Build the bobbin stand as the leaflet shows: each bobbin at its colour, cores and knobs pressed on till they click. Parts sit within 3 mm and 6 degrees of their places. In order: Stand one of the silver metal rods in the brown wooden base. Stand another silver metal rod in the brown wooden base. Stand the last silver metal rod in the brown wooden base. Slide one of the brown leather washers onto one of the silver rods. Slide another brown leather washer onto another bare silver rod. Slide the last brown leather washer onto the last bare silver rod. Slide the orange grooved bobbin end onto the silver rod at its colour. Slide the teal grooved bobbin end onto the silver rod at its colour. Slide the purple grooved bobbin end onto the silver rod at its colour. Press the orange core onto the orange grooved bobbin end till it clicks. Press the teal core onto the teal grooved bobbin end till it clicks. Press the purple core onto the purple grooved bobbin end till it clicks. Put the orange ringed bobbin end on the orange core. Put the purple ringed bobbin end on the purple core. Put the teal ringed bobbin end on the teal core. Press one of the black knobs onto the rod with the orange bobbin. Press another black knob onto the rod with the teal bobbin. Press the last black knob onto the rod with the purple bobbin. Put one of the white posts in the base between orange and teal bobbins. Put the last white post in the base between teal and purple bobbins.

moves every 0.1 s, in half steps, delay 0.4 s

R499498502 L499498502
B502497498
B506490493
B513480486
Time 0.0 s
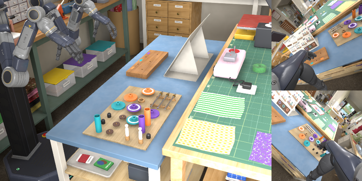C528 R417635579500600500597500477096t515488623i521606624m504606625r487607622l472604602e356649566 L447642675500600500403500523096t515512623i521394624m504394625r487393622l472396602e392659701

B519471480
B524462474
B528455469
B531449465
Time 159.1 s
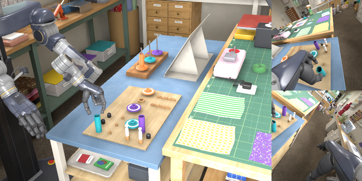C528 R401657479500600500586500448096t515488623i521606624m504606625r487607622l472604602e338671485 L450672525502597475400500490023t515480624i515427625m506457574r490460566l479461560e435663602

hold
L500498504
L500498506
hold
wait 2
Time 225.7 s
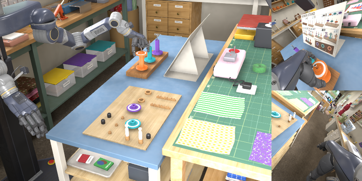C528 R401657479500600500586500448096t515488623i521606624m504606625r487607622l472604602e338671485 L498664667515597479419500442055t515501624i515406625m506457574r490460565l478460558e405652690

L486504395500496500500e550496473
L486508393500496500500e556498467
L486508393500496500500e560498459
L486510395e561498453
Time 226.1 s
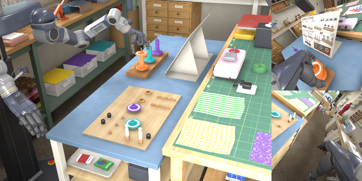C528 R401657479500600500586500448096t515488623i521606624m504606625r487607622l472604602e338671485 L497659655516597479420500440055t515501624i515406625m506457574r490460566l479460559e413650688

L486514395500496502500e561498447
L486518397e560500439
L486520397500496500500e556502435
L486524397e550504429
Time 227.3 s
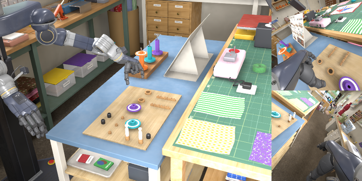C528 R401657479500600500586500448096t515488623i521606624m504606625r487607622l472604602e338671485 L490674584517597481426500433055t515501624i515406625m506457574r490460566l478461560e445652647

L495538476
L498522494
hold
L498500502
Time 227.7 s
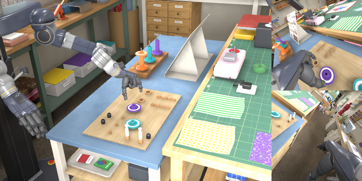C528 R401657479500600500586500448096t515488623i521606624m504606625r487607622l472604602e338671485 L488681568518597481427500432055t515501624i515406625m506457574r490460566l478461560e447653632

hold
hold
hold
L500516500
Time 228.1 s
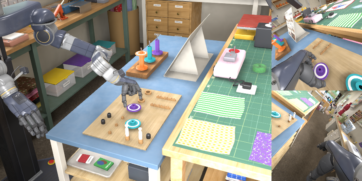C528 R401657479500600500586500448096t515488623i521606624m504606625r487607622l472604602e338671485 L487686566518597481427500431055t515501624i515406625m506457574r490460566l478461560e446654632

L500532500
L500536500
L500530500
L498516502
L498504502
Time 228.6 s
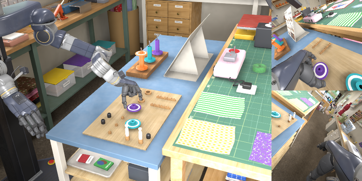C528 R401657479500600500586500448096t515488623i521606624m504606625r487607622l472604602e338671485 L488689566517597481427500432055t515501624i515406625m506457574r490460566l478461560e445656632

hold
Lt500496500i500505500
Lt500495500i500506500
Li500506500
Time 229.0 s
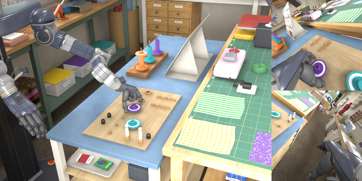C528 R401657479500600500586500448096t515488623i521606624m504606625r487607622l472604602e338671485 L488693566518597481427500432055t515501624i515406625m506457574r490460566l478461560e444658632

Lt500496500i500506500
Lt500495500i500506500
Li500501500
Lt500496500
Lt500495500i500507500m500500499r500500499l501500499
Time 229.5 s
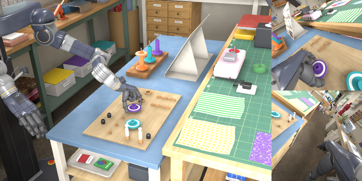C528 R401657479500600500586500448096t515488623i521606624m504606625r487607622l472604602e338671485 L488693566518597481427500432047t515497624i515412625m506457574r490460566l478461560e444658632

Lt500489500i501515500m500500497r500500497l501500497
Lt500483499i501521498
Lm500500497r500500497l501500497
Lt501482499i501519498m500500497r500500497l501499497
Lm500500497
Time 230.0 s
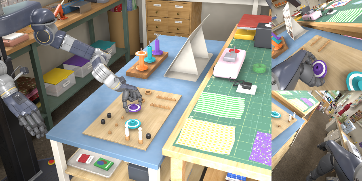C528 R401657479500600500586500448096t515488623i521606624m504606625r487607622l472604602e338671485 L488693566518597481427500431043t515493624i515414625m506456573r490460565l479461559e444658632

L496488500m500500497r500500497l500500498
L496476500m500500497l500500498e510484497
L498464500m500500497r500499497l500500498
L498458502t501482498i502519498m500500497l500499498
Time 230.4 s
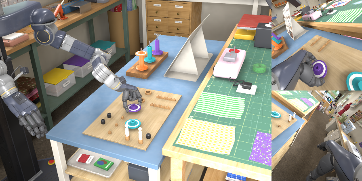C528 R401657479500600500586500448096t515488623i521606624m504606625r487607622l472604602e338671485 L488693566518597481427500431042t515493624i515415625m506456569r490460561l479460555e444658632

L496460500t500488498i501514498m500500497r500499498
L498466502t500493499m500499498r500499499l500499499
L500480502t500493499i500507499r500499499l500499500
Lt499505502i498494503m500500511r500501509l500501508
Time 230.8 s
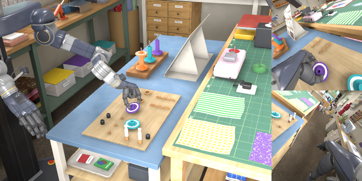C528 R401657479500600500586500448096t515488623i521606624m504606625r487607622l472604602e338671485 L488687566518596481427500432017t516476623i516432624m506456565r490459558l479460552e446655632

Lt499502502i498496503m500501511
Lt499501502i499498502
Lt500496500i501505500
Lt500494500i501506500
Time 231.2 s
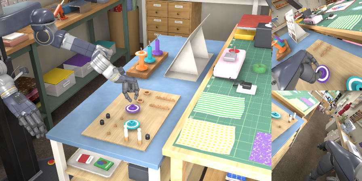C528 R401657479500600500586500448096t515488623i521606624m504606625r487607622l472604602e338671485 L488682565517597481427500432005t516468622i516441623m506456564r490458557l478459552e447653631

Lt500494500i500505500
Li500505500
Lt500496500i501506500
Lt500496500i501506500
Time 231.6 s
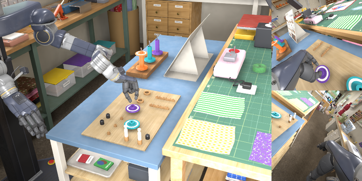C528 R401657479500600500586500448096t515488623i521606624m504606625r487607622l472604602e338671485 L488682566518597481427500432005t515468624i516440626m506457574r490460566l478461560e447653631

Lt500495500i501505500
L498502502t500507500i499491499
L498510502t500517500i499483500
L500514502t500525500i499475500
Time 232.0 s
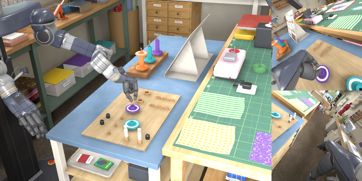C528 R401657479500600500586500448096t515488623i521606624m504606625r487607622l472604602e338671485 L488682566518597481427500432000t515463624i516445626m506457574r490460566l478461560e447653631

L500516502t500527500i499472500
L498514500t500525499i499474499
hold
hold
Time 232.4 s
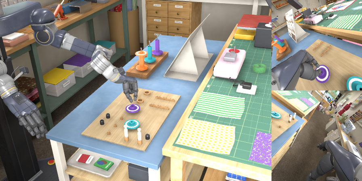C528 R401657479500600500586500448096t515488623i521606624m504606625r487607622l472604602e338671485 L488684566518597481427500432011t515472625i516436626m506457574r490460566l478461560e446654631

hold
Lt500501500
L500498502
hold
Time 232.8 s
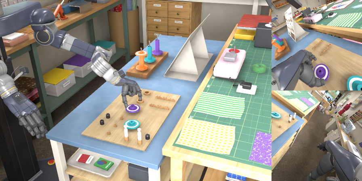C528 R401657479500600500586500448096t515488623i521606624m504606625r487607622l472604602e338671485 L488686565518597481427500431054t515500624i515406625m506457574r490460566l478461560e446655631

hold
L494516498
L490534495e494508496
L492538496
L496530498
L496516500
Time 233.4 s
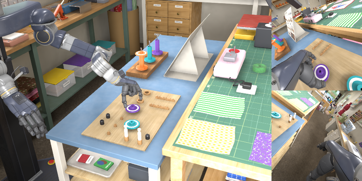C528 R401657479500600500586500448096t515488623i521606624m504606625r487607622l472604602e338671485 L487689565517597481427499432056t515502624i515405625m506457574r490460566l478461560e446655631

L498504502
hold
Lt500494500i500505500
Lt500493500i500506500
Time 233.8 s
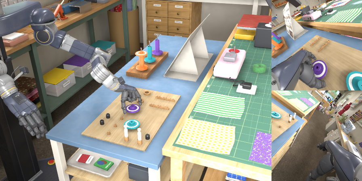C528 R401657479500600500586500448096t515488623i521606624m504606625r487607622l472604602e338671485 L487694564518597481427500431056t515502624i515405625m506457574r490460566l478461560e444658631

Lt500493500i500506500
Lt500493500i500506500
Lt500494500i500506500
Lt500499500i500502500
Lt500493500i501508500m500500499r500500499l501500499
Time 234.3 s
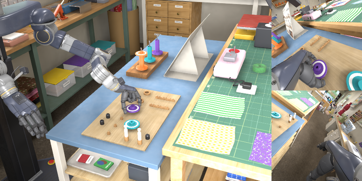C528 R401657479500600500586500448096t515488623i521606624m504606625r487607622l472604602e338671485 L487694564518597481427500432047t515495624i515411625m506457574r490460566l478461560e444658631

Lt500486500i501514500m500500497r500500497l501500497
Lt501480499i502519499
Li501518499m500500497r500500497l500500497
L498496502i501519499m500500497r500500497l500500498
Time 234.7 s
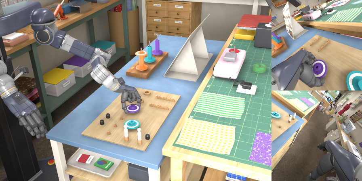C528 R401657479500600500586500448096t515488623i521606624m504606625r487607622l472604602e338671485 L487694564518597481427500432043t515493624i515414625m506457574r490460566l479461559e444658631

L498488502t502481499m500500497r500500497l500500498
L498476502m500500497r500500497l501499498
L498464500
L498458500m500500497r500499497l500499498
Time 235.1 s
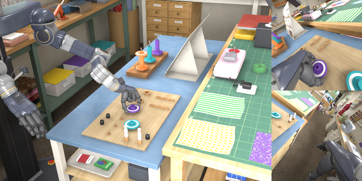C528 R401657479500600500586500448096t515488623i521606624m504606625r487607622l472604602e338671485 L487694564518597481427500432042t515492624i515415625m506456570r490460562l479460556e444658631

L500460502
L500466502m500500497l500500498e510482495
L498480500m500499498r499499498l500499498e508484496
hold
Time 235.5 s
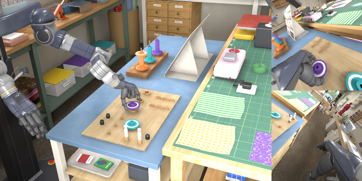C528 R401657479500600500586500448096t515488623i521606624m504606625r487607622l472604602e338671485 L487686564518597481427500431042t516492625i515415626m506456566r491459559l479459553e446655631

hold
Lt500481498m500499499r500498499
hold
hold
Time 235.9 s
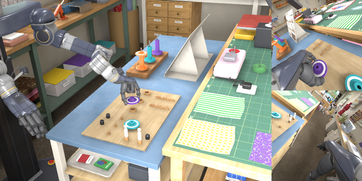C528 R401657479500600500586500448096t515488623i521606624m504606625r487607622l472604602e338671485 L487683564518597481427500431042t516492625i515415626m506456564r490458556l478458551e447653630

L503486520
L508474543
L514464567
L519462585e496490568
L521460593e492486576
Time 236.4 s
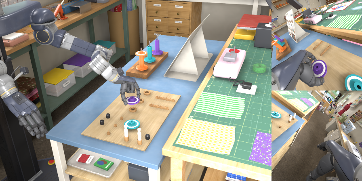C528 R401657479500600500586500448096t515488623i521606624m504606625r487607622l472604602e338671485 L487682565517597481427500432042t515492624i515414626m506455563r490457556l478458551e447652631

L520458595e486486573
L520456595e482486571
L520458595e480484567
L520458595e476484565
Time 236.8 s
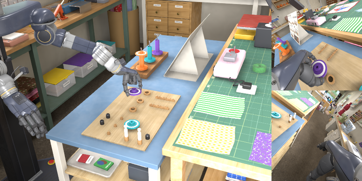C528 R401657479500600501586500448096t515488623i521606624m504606625r487607622l472604602e338671485 L490675580518596481427500432042t515492624i515414626m506455563r490457556l478458551e446651646

L520458595e472484562
L520462597e471486558
L520462597e469486554
L520464597e467486550
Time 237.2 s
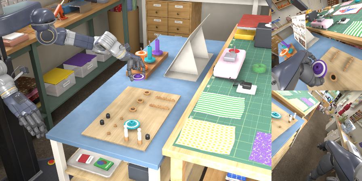C528 R401657479500600500586500448096t515488623i521606624m504606625r487607622l472604602e338671485 L496665603518596480427499432042t515492624i515414626m506455563r490457556l478458551e441648661

L520468597e465486546
L520472599e465488542
L522474599e468490536
L522476599e468490534
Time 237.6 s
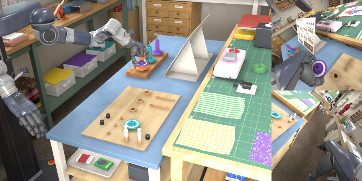C528 R401657479500600500586500448096t515488623i521606624m504606625r487607622l472604602e338671485 L500658622517597480427499432042t515492624i515414626m506455563r490457556l478458551e433645674

L520478601e470488530
L520482601e472488526
L520486601e477490521
L522488601e481490517
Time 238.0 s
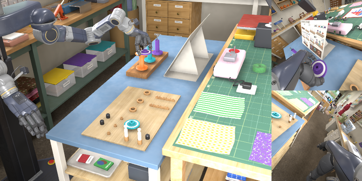C528 R401657479500600500586500448096t515488623i521606624m504606625r487607622l472604602e338671485 L505652644517597480427499432042t515492624i515414626m506455563r490457556l478458551e426642682

L522490601e483488515
L520494601e487486513
L520498603e493486510
L522498603e498484506
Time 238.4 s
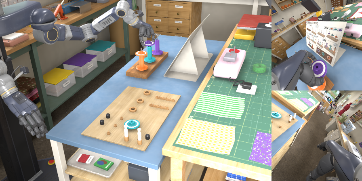C528 R401657479500600500586500448096t515488623i521606624m504606625r487607622l472604602e338671485 L510649666517597480427499432042t515492624i515414626m506455563r490457556l478458551e420640688

L522498601e504480502
L520498601e512476499
L520498599e518470495
L520500595e525464491
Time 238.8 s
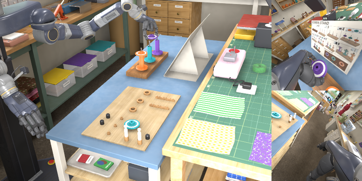C528 R401657479500600500586500448096t515488623i521606624m504606625r487607622l472604602e338671485 L516648692517597480427499432042t515492624i515414626m506455563r490457556l478458551e419636690

L519504587e531464486
L513518559e521482487
L506528526
L502520506t502481498
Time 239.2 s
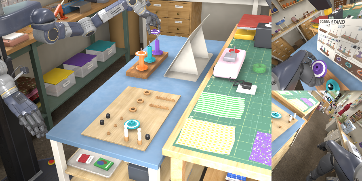C528 R401657479500600500586500448096t515488623i521606624m504606625r487607622l472604602e338671485 L520648711517596480427499432042t515492624i515414626m506455563r490457556l478458551e422629689

L498506500
hold
hold
hold
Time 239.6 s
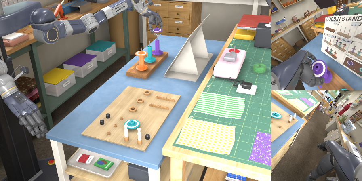C528 R401657479500600500586500448096t515488623i521606624m504606625r487607622l472604602e338671485 L523653722517596480427499432042t515492624i515414626m506455563r490457556l478458551e425628687

hold
hold
L496496496
hold
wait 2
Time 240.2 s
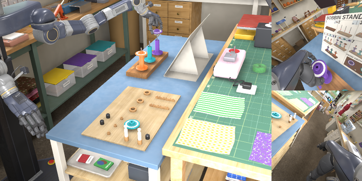C528 R401657479500600500586500448096t515488623i521606624m504606625r487607622l472604602e338671485 L523653722518597481427500432042t515492624i515414626m506455563r490457556l478458551e425628687

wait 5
L498504498
L500514496502500498500
L500524498
L498530500
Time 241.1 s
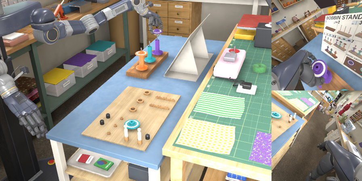C528 R401657479500600500586500448096t515488623i521606624m504606625r487607622l472604602e338671485 L523653722518597481427500432042t515492624i515414626m506455563r490457556l478458551e425628687

L496534500
L496536498
L498522500
L498506500
